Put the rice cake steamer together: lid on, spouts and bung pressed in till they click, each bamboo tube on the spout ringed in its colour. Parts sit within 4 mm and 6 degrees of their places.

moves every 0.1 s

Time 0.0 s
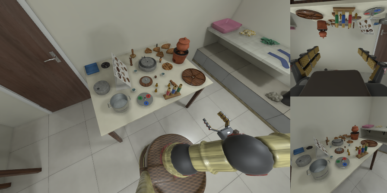C557 R631689326465507594406504465132e634582259

R499498499500500500460
R494499502499498499460
R487499506497494498460
R478499512495490497500
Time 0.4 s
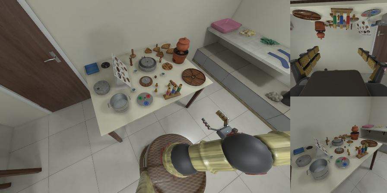C557 R627690328461510591408505460132e633581261

R471499516494486495500
R467499517493484494500
R467499516492483494460
R468499514492483493460
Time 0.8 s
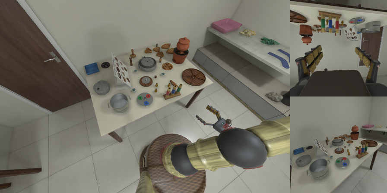C558 R614690335442523578421506439113e627574272

R470499512493483492460
R471499510494483492460
R473499510494483492460
R474499509495483491466
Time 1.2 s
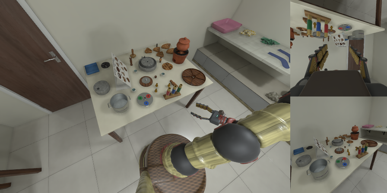C558 R603690340429537559439508421077e619567283

R476499509495483491500
R477499508496484491500
R479499507496484490500
R481499506497484490500
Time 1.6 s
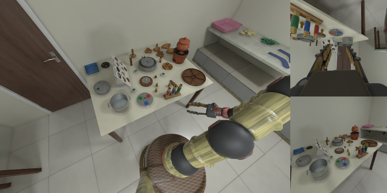C558 R594691344423551538461509409056e610562291

R482499507497483490500
R484499507498483490500
R485499508498483490500
R486499507499484489500
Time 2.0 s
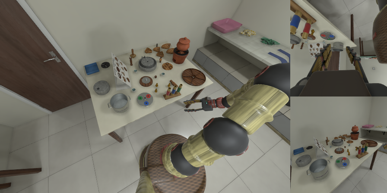C558 R587691348425563517486510401056e601558298

R487498508500484489500
R487498507501484489500
R488499508501484489500
R489499509501484490500
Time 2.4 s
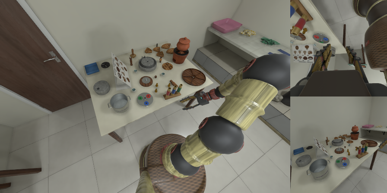C558 R582691351434575501511511401056e591554303

R489499510502484490500
R489499511503484490500
R489499511503483489500
R489499512504483489500
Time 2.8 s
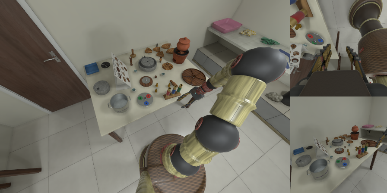C558 R578691356447584489537511408056e582552307

R488500513505484490500
R487500513505484491500
R487500514505484491500
R486500516506484491500
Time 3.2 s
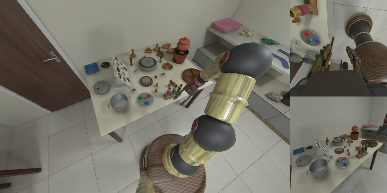C558 R573692363462591484559510420056e573550310

R484501517507484491500
R482501517507484491500
R480502517508484492500
R478503518508484493500
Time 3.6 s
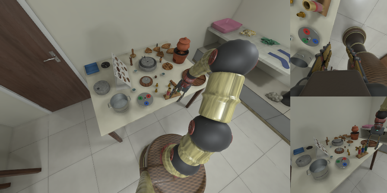C558 R566693370478597487577509437056e564549311

R477504519508484493500
R475506520509484493500
R473507520510484494500
R470509519510483495500
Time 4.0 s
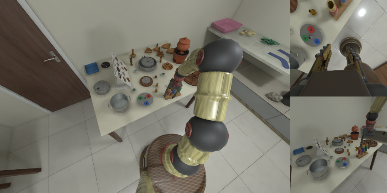C558 R555697379490599495591507458056e556549313

R468510520510483495500
R466513520510484496500
R464516520510484496500
R462520519510484497500
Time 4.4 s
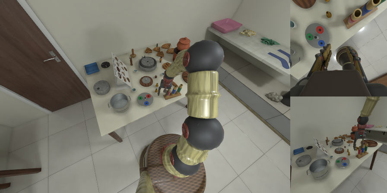C558 R543702387496600506598505479056e547552316

R459523518510484498500
R457527516511484498500
R457529515511484499500
R458532513510485499500
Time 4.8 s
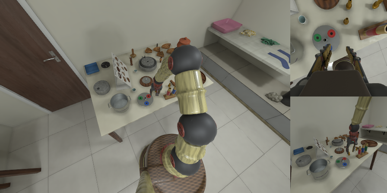C558 R522715396496598521600502506056e537559322

R459534511509486500500
R461536509508487500500
R464536507507489501500
R470531505506491501500
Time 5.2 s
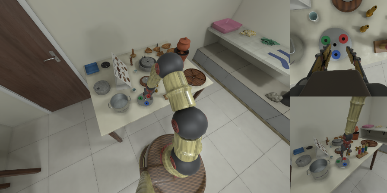C558 R506731400492595530597500524056e527571330

R479523502505494501500
R488513500503496501500
hold
hold
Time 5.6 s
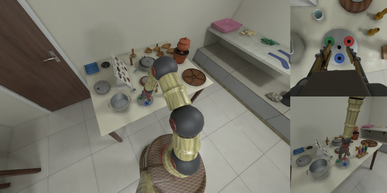C558 R502736400490594532596500529056e523577332

hold
hold
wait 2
R501497499
hold
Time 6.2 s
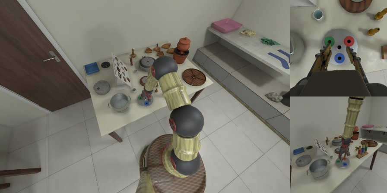C558 R502736400490594532596500529056e523577332

hold
hold
R501507502500500500492
R501516504
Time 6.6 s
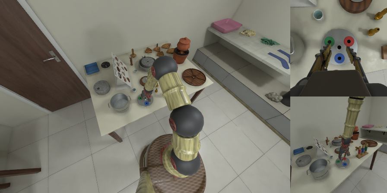C558 R502737401490594533596500529056e523578333

R501523503
R501523502
R501519499
R501512499
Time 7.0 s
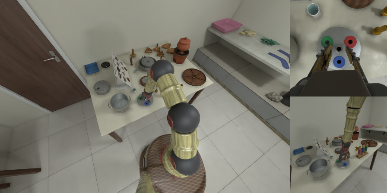C558 R502747402490594532596500529049e522586337

R501505498
Re497502514
hold
hold
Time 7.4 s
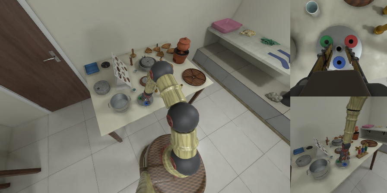C558 R502748402490594532596500529048e522587338

R501498499500500500460
R501498499500500500460
R501498499500500500460
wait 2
R501498499500500500460
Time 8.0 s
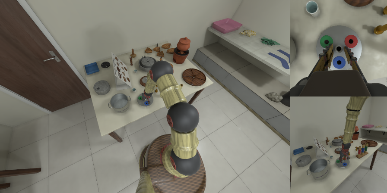C558 R502748402490594532596500529037e522587338

R501498499500500500460
hold
hold
hold
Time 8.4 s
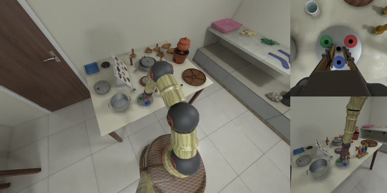C558 R502748402490594532596500529028e522587338

hold
hold
R500497499
R500488499
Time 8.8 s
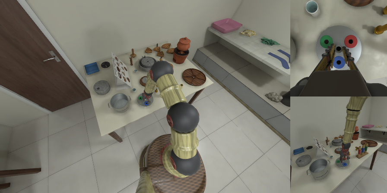C558 R502748401490594532596500529028e522587338

R500476499
R498460499
R496451497500499500500
R490446497501498500500
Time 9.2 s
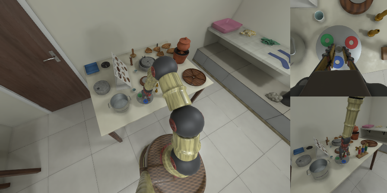C558 R500732401490594532595500530027e523576332

R483448496500497500500
R475453495500496500500
R468458493500494500500
R462464491500493500500
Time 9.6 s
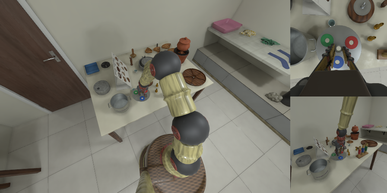C558 R489714399488594531593499536027e521564322

R457470489500492500500
R454476489500491501500
R451481488500491501500
R451487487500491501500
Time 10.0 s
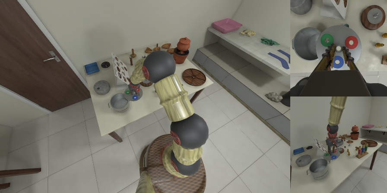C558 R469706394485594529588499548027e514559315

R450491487501491501500
R450493487500491501500
R450495487500492500500
R452498488500492500500
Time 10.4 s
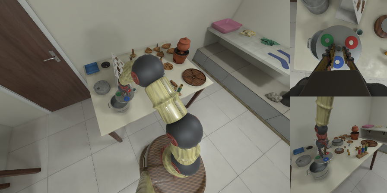C558 R448705389482595527581499558027e505561312

R456500489500493501500
R465501491500494502500
R474502492501495501500
R485504494
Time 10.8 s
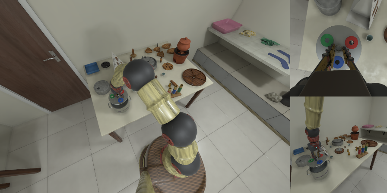C558 R434706385479594526576499565027e498565312

R492504497500499501500
R498502498
hold
hold
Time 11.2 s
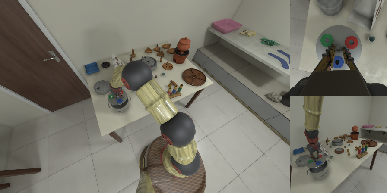C558 R433708385478594525576500565027e496566312

hold
hold
hold
R503502496
R505508494
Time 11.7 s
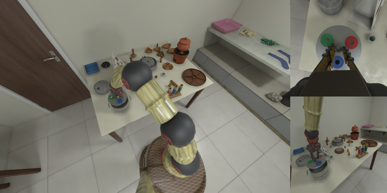C558 R433709384479594525576500565027e496566312

R507513492
R506513493
R505511494
R503509496
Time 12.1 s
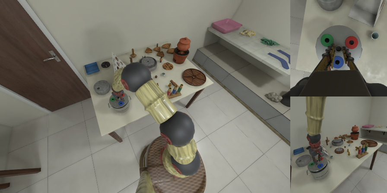C558 R435716382478594525576500565027e495569313

R502504498
hold
hold
hold
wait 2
